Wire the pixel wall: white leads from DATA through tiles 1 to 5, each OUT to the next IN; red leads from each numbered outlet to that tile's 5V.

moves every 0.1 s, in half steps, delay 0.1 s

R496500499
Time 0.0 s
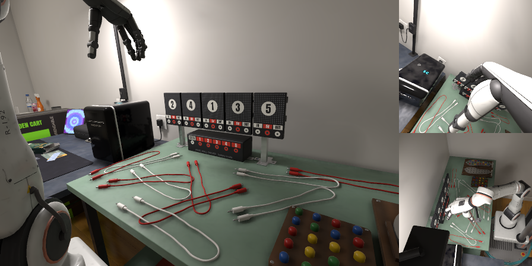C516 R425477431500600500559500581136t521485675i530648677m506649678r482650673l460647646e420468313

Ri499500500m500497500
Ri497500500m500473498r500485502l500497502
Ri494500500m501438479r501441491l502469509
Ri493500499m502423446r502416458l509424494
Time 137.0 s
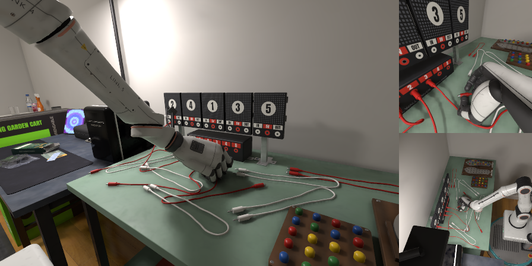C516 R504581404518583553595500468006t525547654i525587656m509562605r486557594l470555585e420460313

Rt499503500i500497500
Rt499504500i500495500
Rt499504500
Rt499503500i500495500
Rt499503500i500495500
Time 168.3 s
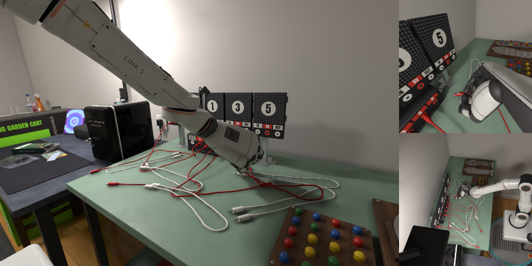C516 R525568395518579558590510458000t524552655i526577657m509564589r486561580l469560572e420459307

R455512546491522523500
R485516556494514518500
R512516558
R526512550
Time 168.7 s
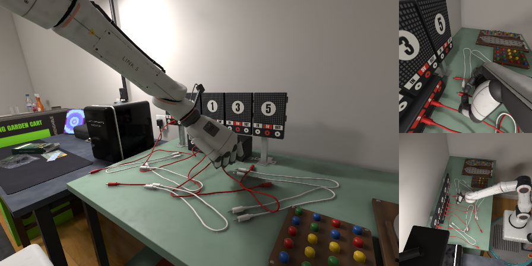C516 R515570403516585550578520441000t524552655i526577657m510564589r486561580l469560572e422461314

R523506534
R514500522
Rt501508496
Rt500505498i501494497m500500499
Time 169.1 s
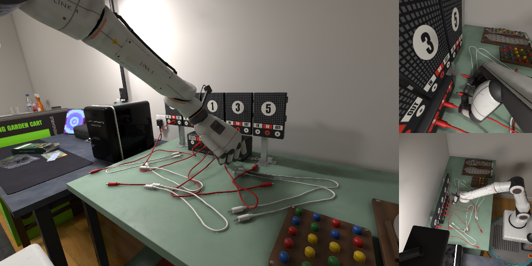C516 R520571410514586549578521441000t524552655i526577657m509564589r486561580l469560572e427464321

Rt500503499i501496498m499500500
Rm500500501l501499501
Rt500504498m500500502r500500501
hold
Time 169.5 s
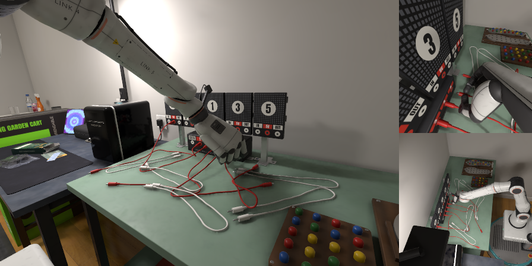C516 R520571411515586549578521441000t524552655i526577657m509564589r486561580l469559572e427464321

hold
R500500503498502499500
R505500506498504496500
R507500510497506493500
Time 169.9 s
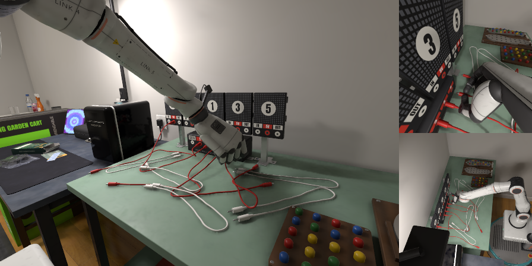C516 R520571411515586549578520440000t524552655i526577657m509564591r486561581l469559573e427464322

R509500511497508493500
R507498510496506495500
R504500508
R503500507
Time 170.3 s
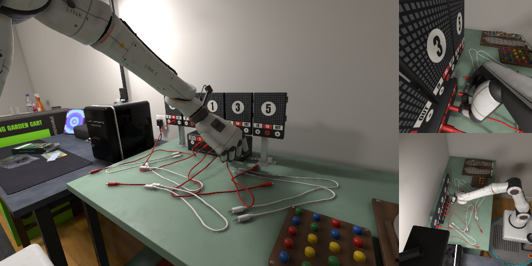C516 R523571413521586546576516437000t524552655i526577657m509564591r486561581l469559573e429466325

R499498504
R498496503
R498494503
R498498503
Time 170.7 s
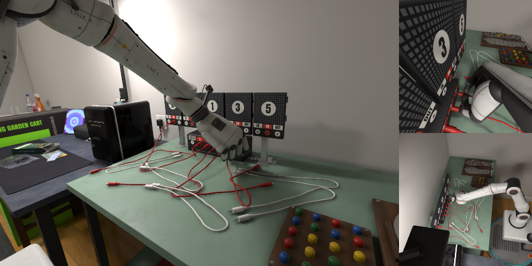C516 R523570414521586546576516436000t524552655i526577657m509564591r486561581l469559573e429466326

R499504502
Rt501504498i501495497l501500501
R502504501
R500502503i500496498
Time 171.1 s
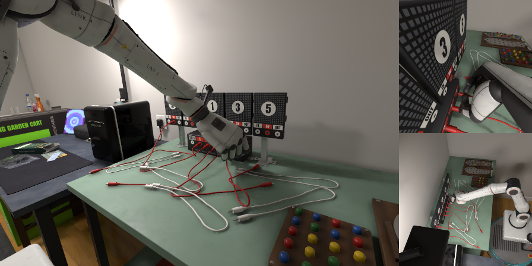C516 R523570414521586546576516436000t524552655i526578657m509564591r486561581l469559573e429466327

Ri501495497
Rt502506498m500500499r499500499l500500499
Ri501494496
Rt502507497i501493496r499500498l500501499
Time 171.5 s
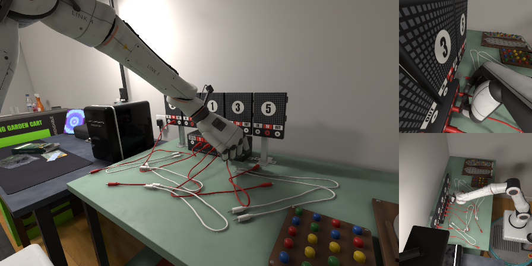C516 R524571414521586546576516436000t524552655i526577657m509564591r486561581l469559574e430466327

Rt502508497i501492496m500500499
hold
Rt503514494i503487493m500500501r500500501l501499501
R499500502t504522488i505479486m500500502
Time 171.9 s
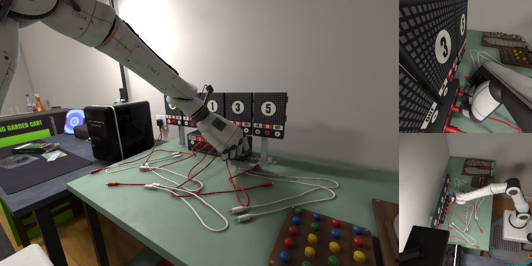C516 R524571414521586546576516436000t524552655i526577657m509564589r485561580l469560572e430466327

R500500503t505528484i506474481m500500501
R501500506r500500499
Ri506473481m500500499l500501499
R503500507
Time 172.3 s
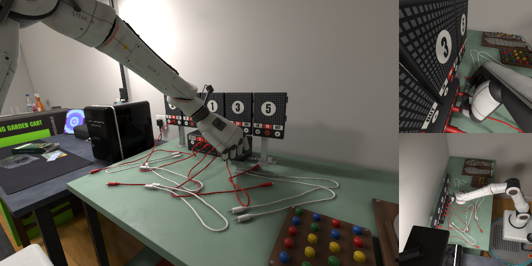C516 R524571415521586546576516436000t524552655i526578657m509564591r485561581l469559573e430467327

R505498511m500500499r500501499
R505498513
R507498515
R507496515
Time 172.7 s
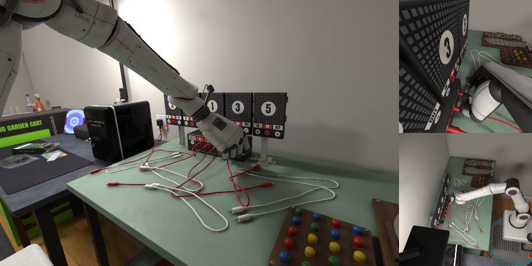C516 R524571416521586546575516436000t523553655i526578657m509564589r486561580l468560572e430467328

R506496512
R506494512501500498500
R505494511
hold
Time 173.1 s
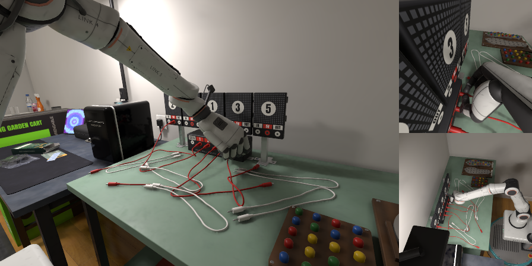C516 R525571416521586546575516436000t522553654i526578658m509564589r486561580l468560572e431468329

hold
R503496507
R500498503
R497500500
R497500498
R499500502
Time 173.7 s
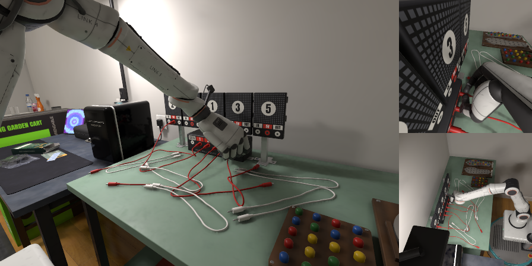C516 R525571416521586546575516436000t522553655i526578658m509564589r486561580l468560572e430467328

R501500506t506526485i506474482m500501499r500500499
Rt505522488i505478486l501500499
Rt505524487i505476484
Rt506527485i506474482l501500500
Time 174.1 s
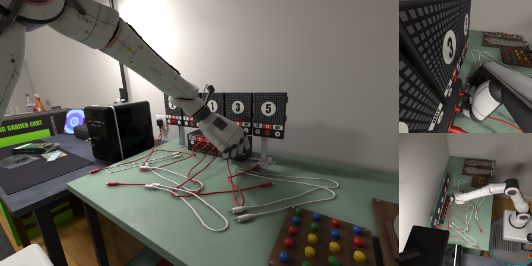C516 R525571416521586546575516436000t522553655i526578658m509565588r486561579l469559572e431467329

Rt506528484i506473481
Rt505521488i505479486
Rt502507497i502492496
Rt500499500i500501500
Rt500498500
Rt500497500i499502500
Rt500497500i499503500
Rt500495500i499507500m500499503r500499502l500499502
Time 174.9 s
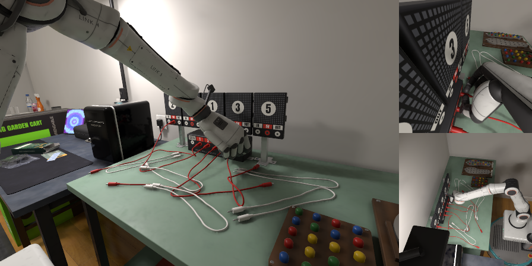C516 R525570417521586546575516436000t522551655i526579658m509565588r486561579l469560572e431468329

Rt502495500i499510499m500498509
R498502499t502497500i499506499m500497510r500497509l501497507
Ri500502499m499498511r500498506l501498504
Rt501500500i500499500m499500508r500496506l501498508
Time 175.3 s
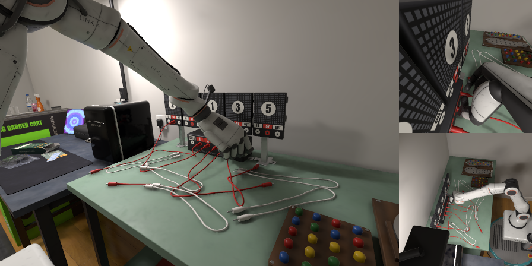C516 R525571417521586546575516436008t523546655i525589657m509562596r486559583l469558575e431468329

Rm500500503r500498505
Rm500501503l501499506
Rr500500503
Rr500501502
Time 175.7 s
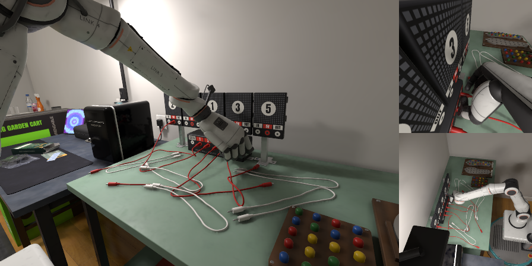C516 R525571417521586546575516436008t524546655i525588657m509561603r486556591l469556583e431468329

R494496498r500501502
R492492494m500500501
R488486486
R482482477
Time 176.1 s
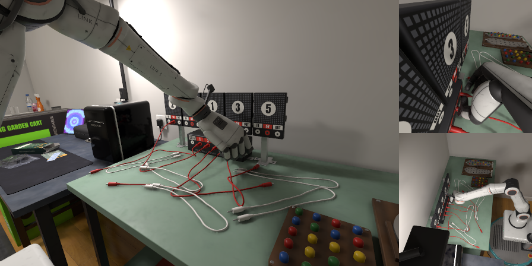C516 R525570417521586546575516436008t524546655i525588657m509562605r486557593l470555584e430467328

R471480465
R461482455
R450486457
R439492469497500500500
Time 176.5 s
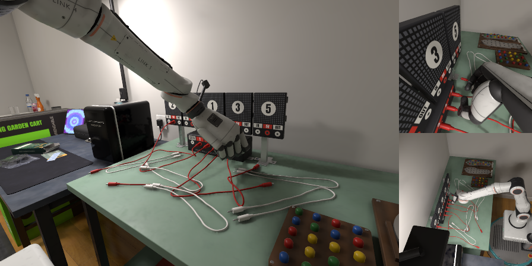C516 R519566409522586546575515436008t524546655i525588657m509562605r486557593l470555585e425463320

R427504495496502499500
R418514522494502498500
R413520539495500497500
R411522545496500495500
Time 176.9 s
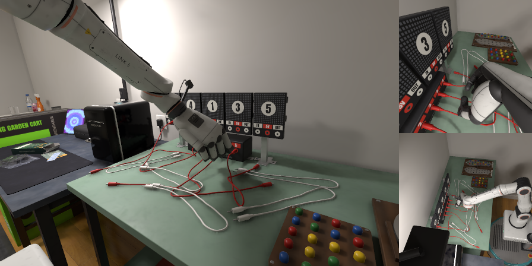C516 R505565407523587544575513435008t524546655i525588657m509562605r486557593l470555585e419461316

R409522548496502495500
R408520550496502495500
R409522548496500492500
R409522545500498490500
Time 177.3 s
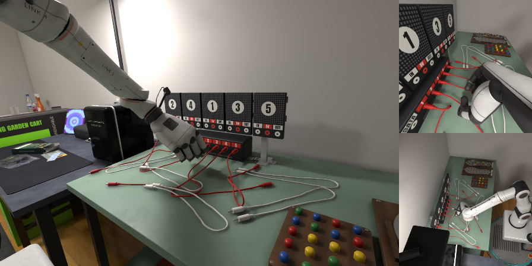C516 R486569417528587542575508434008t524546655i525588657m509562605r486557593l470555585e416463323

R409522545503498490500
R416520541501500491500
R438516532500500493500
R459510520501500496500
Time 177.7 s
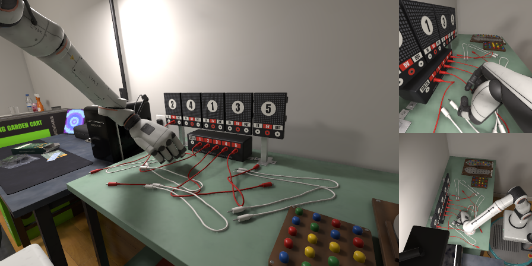C516 R468573426535584541575501434008t524546655i525588657m509562605r486557593l470555585e410466333

R480506510
hold
R498502499
hold
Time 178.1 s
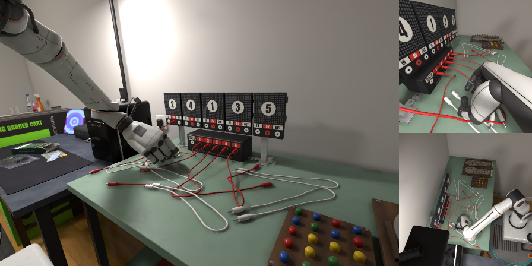C516 R463574428537583541575500434008t524546655i525588657m509562605r486557593l470555585e408468336

hold
R507504510
R516508519501498498500
R523512526
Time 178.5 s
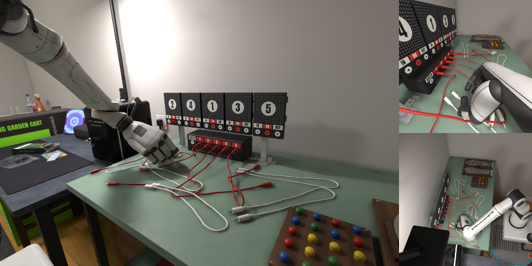C516 R463574428537583542575500434008t524546655i525588657m509562605r486557593l470555585e409468336

R523514526
R519520518
R510522507
R506520495500506500500
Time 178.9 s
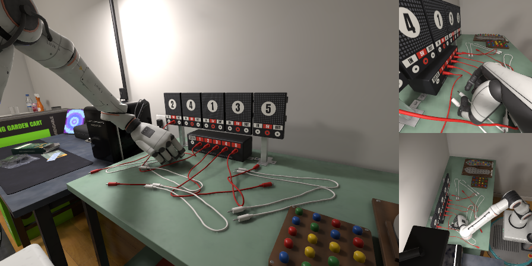C516 R468577434537583542575500434008t524546655i525588657m509562605r486557593l470555585e410471341

R506514485500510500500
R504510483500510500500
R502510487500506500500
R500508493500504500500i500499500
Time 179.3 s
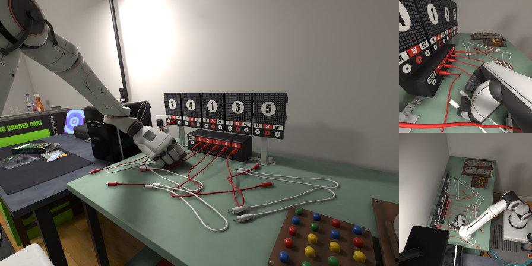C516 R470580432539583540572500430007t524546655i525588657m509562605r486557593l470555585e411472343

hold
hold
Rt499502500i500498500
Rt499505500i500496500
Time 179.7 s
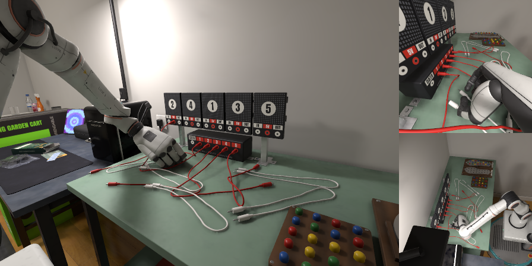C516 R470581431539583540571500429007t525546654i525586656m509562605r486557593l470555585e411472343

hold
Ri500496500
Rt499503500i500496500
Rt499503500i500496500
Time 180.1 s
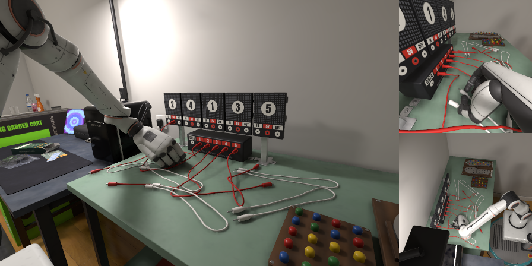C516 R470581431539583540571500429002t525550655i525583656m509562605r486557593l470555585e411472343

Rt499499500i500495500
Rt499501499i500498499
Rt500505498i501495498m500500497r500501497l500501497
Rt500509497i501493497m500499495r500500496l501500496
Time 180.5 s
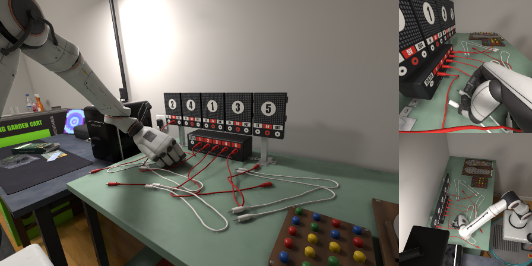C516 R470581431539583540571500429000t525550654i526580657m509562605r486557593l470555585e411472343

Ri501493497r500500496l501501496
Rm500500495r500500496l501501496
Ri501493497m500500495r500500496l501501496
Rt500507498r500501496
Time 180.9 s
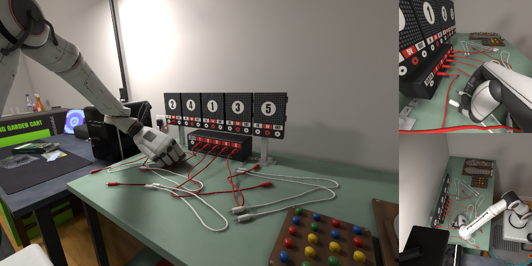C516 R470581431539583540571500429000t525553654i526579656m509561600r486557589l470556580e411472343

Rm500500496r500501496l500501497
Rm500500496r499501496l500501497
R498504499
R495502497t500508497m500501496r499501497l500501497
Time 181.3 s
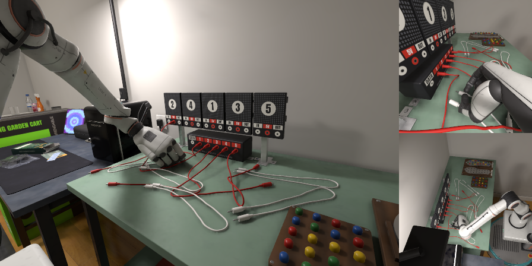C516 R470581431539583540571500429000t525553654i526579656m509561593r486558583l470558575e411472343

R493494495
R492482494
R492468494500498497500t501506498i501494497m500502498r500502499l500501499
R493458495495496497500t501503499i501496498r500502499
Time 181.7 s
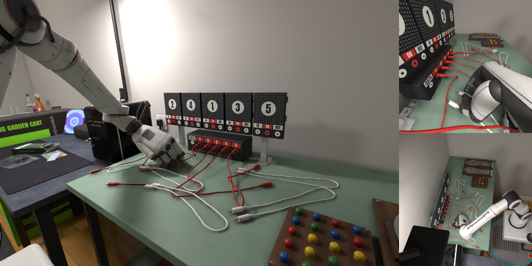C516 R469578430540583540571500429000t524553654i526579657m509562590r486559581l469559573e411471341

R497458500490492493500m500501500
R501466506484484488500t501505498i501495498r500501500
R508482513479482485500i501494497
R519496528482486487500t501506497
